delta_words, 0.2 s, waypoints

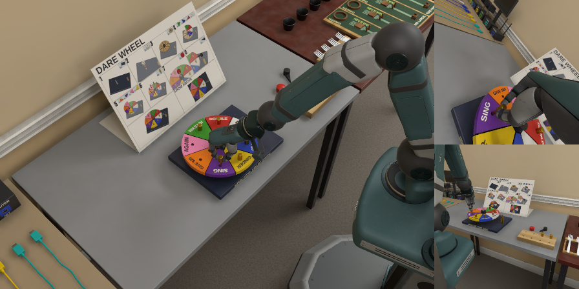R 3 1115 835, -8 100 2, -96 -8 27, 2, tips 15 33 124, 16 57 125, 7 45 63. Base. Camera 1224, 0 78 62, 100 1 0

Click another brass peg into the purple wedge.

R down 7 tipaway 0 close 2t501513495i502487495m500499501 B500500500
